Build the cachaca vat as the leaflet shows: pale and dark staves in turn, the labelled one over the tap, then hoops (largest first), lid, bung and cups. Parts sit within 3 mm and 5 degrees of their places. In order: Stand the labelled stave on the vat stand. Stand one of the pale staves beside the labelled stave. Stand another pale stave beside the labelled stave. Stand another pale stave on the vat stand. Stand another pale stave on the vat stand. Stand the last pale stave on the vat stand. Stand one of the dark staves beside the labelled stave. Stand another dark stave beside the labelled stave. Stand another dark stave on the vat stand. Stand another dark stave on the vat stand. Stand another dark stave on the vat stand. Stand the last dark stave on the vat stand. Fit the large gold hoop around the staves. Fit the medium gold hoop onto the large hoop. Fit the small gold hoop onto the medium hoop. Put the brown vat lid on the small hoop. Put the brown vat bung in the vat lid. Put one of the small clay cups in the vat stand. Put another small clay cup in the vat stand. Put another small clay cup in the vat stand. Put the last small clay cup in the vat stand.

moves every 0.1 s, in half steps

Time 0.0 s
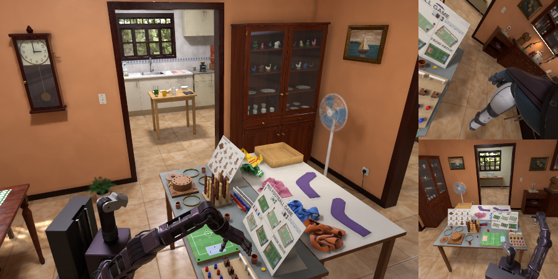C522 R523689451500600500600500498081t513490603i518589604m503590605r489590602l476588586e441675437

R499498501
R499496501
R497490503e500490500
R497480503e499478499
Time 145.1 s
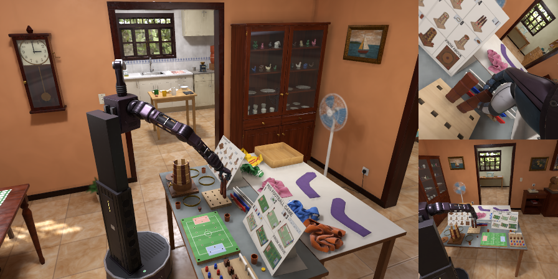C522 R523738660499600500589501546025t513521604i519558605m505558606r491534556l482533550e461644637

Rt501510499i499493498m499493497
Rt501511499i500493498m500493497
Rt502511498i500494498m500493497
Rt502511498i500495499m500494498
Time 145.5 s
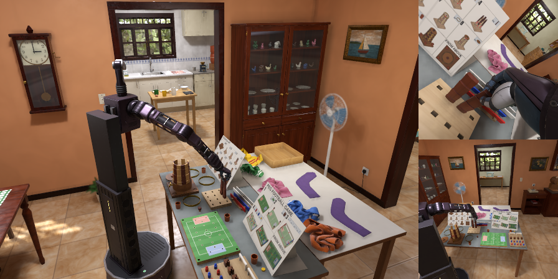C522 R523738660499600500589501546006t514532604i518551603m503549603r491534556l482533550e461644637

Rt502513496i499495499m500494497
Rt501515494m501494496
Rt500516494i499494498
Rt500515494
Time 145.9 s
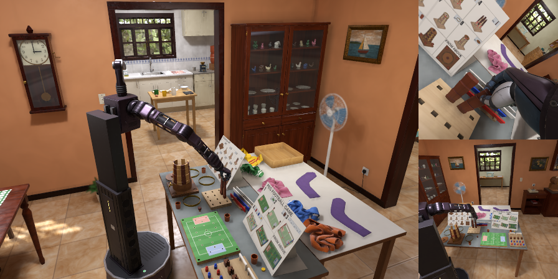C522 R523738660499600500589501546004t515534604i518551604m504549602r491534556l482533550e461644637

Rm500494497
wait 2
R499490501
R499480501
R499468501
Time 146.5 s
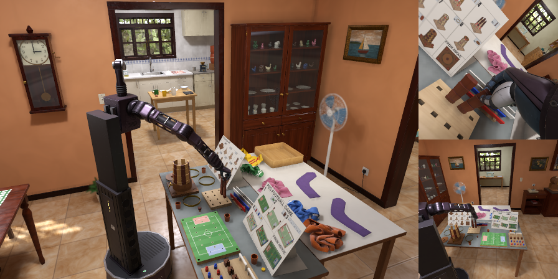C522 R523737660499600500589501546004t515534604i518551604m503549602r491534556l482533550e462642636

R497462500
R497472500
hold
hold
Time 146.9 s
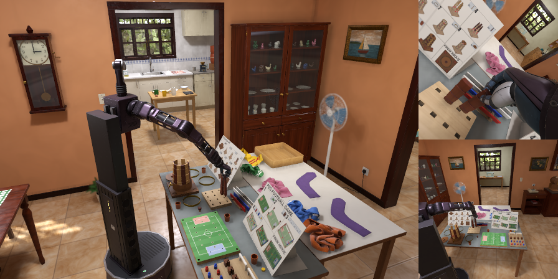C522 R523732660499600500589501546004t515534604i518551604m503549602r491534556l482533550e463637634

hold
R497476503500486500500
R497452503500472500500
R497426500500452500500
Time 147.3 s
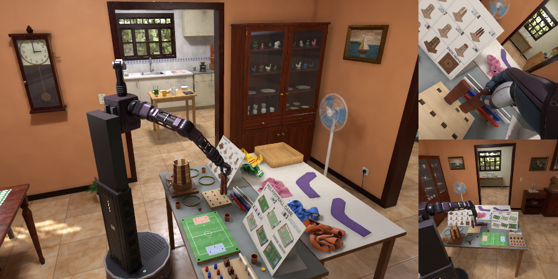C522 R523728660499600500584501554004t515534604i518551604m503549602r491534556l482533550e463633632

R497410500501438501500
R497400500501428501500
R497398500501422501500
R497400500500420503500
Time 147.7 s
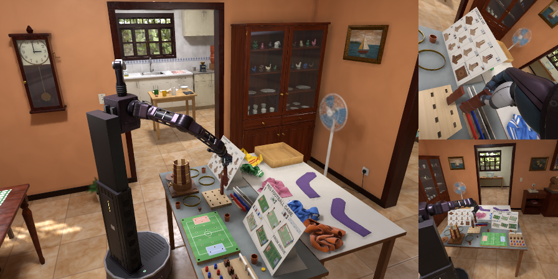C522 R523709660499600500550500586004t515534604i518551604m503549602r491534556l482533550e463625627

R496404502500418503500
R493416507500426503500
R486430514500432503500
R472454526499436501500
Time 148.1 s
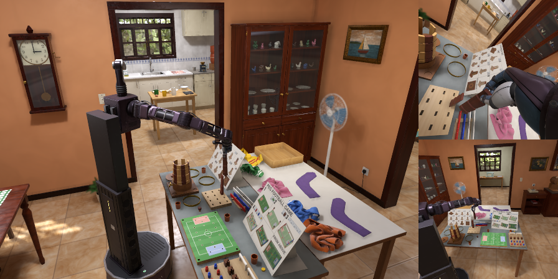C522 R522692661498600499500501600004t515534604i518551604m503549602r491534556l482533550e465623632

R458480535499438501500
R446504545499432501500
R440518551500424503500
R438526557500420503500e515506553
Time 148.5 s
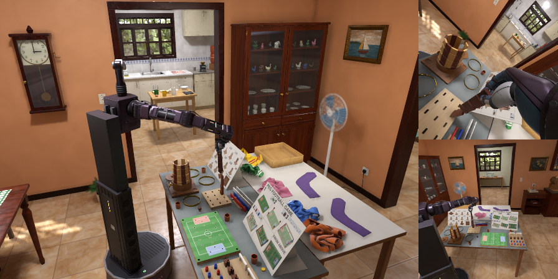C522 R513692669499600498454501589004t515534604i518551604m503549602r491534556l482533550e467623638

R438528557499420501500e521496562
R439526555499420501500e520484572
R439526552499420501500e514486569
R438526551497420500500e511490563
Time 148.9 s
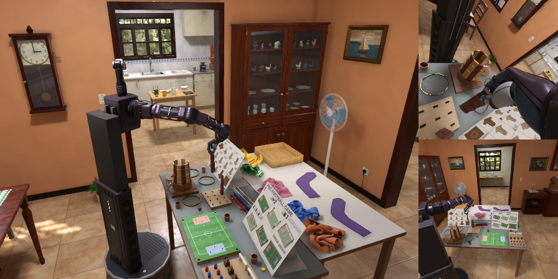C522 R501698680499600497413501550004t515534604i518551604m503549602r491534556l482533550e471621651

R436528552497418500500
R436528552499420501500
R435528554500420500500
R433528555500420500500
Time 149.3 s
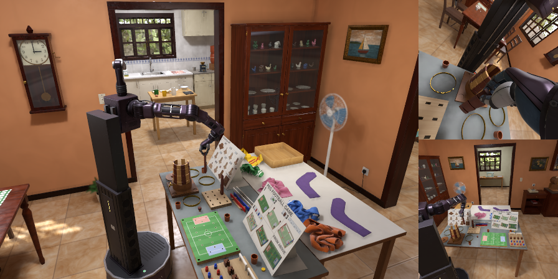C522 R489704690501600496400501495004t515534604i518551604m503549602r491534556l482533550e472620662

R432530557499420499500
R431532558499422499500
R428532561499420499500
R424534565499420499500
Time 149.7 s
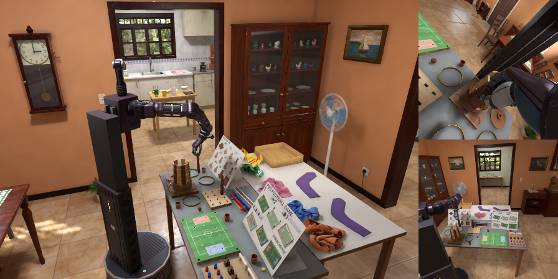C522 R475711702504600496419502442004t515534604i518551604m503549602r491534556l482533550e470621677

R422534564500426500500
R428532550500444500500
R437530531501464499500
R452524507501484499500
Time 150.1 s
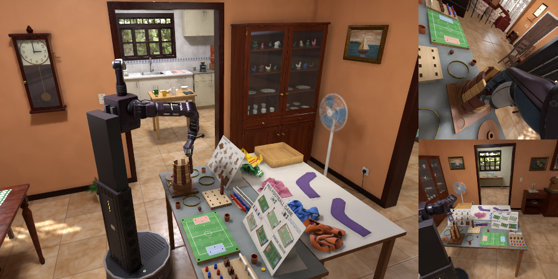C522 R461718712506600498449502414004t515534604i518551604m503549602r491534556l482533550e466624692

R464518488
R480510486500500500500
hold
R497498500
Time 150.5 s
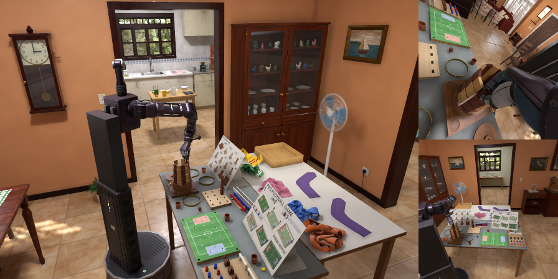C522 R457720711506600499451502413004t515534604i518551604m503549602r491534556l482533550e465625693

hold
hold
hold
hold
R497498497
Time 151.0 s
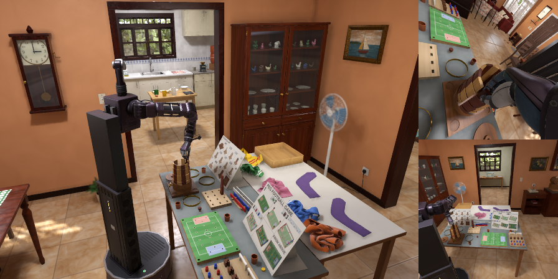C522 R457720711506600499451502413004t515534604i518551604m503549602r491534556l482533550e465625692

hold
hold
hold
R496498499
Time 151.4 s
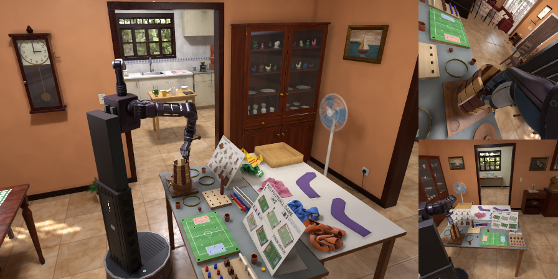C522 R457720710506600499451502413004t515534604i518551604m503549602r491534556l482533550e465625692

R494498494
R494498492
R494500492
R494500494
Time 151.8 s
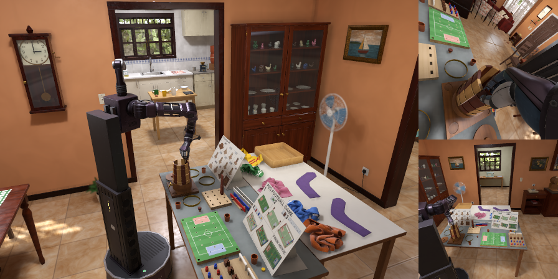C522 R456720709506600499451502413004t515534604i518551604m503549602r491534556l482533550e466625691

hold
R494498497e504506487
R494500497e504510487
R494502494e503510491
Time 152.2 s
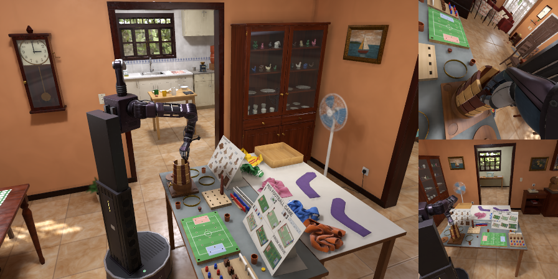C522 R456721708506600499451502413004t515534604i518551604m503549602r491534556l482533550e466626690

R496504499
R497504500
R497506500
R497508500
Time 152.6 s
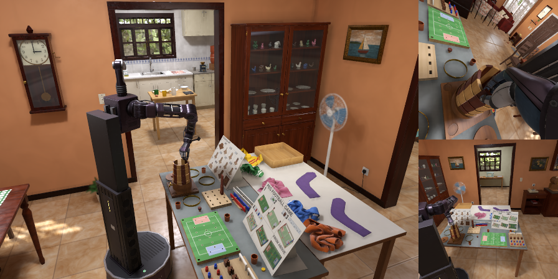C522 R456722708506600499451502413004t515534604i518551604m503549602r491534556l482533550e466627690

R497508500
R497508500
R497508500
R497508500
